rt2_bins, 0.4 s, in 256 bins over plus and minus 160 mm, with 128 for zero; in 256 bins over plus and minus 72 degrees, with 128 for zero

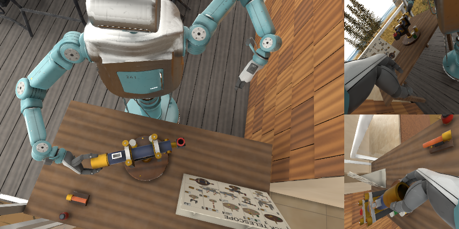R 473 -217 174, -12 99 0, 64 8 -77, 49, tips 16 13 124, 24 77 125, 7 77 125. L 172 459 223, 0 0 -100, -77 64 0, 33, tips 15 -14 124, 15 -80 125, 6 -44 74. Base. Camera 625 70 1122, -34 5 -94, 10 100 2

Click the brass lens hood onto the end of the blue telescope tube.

0 128 133 128 128 128 128 166 131 147 117 127 117 124 127 118 124 128 128 128 128 128 128 166 128 128 128 128 128 128 128 128 128 128 128 128
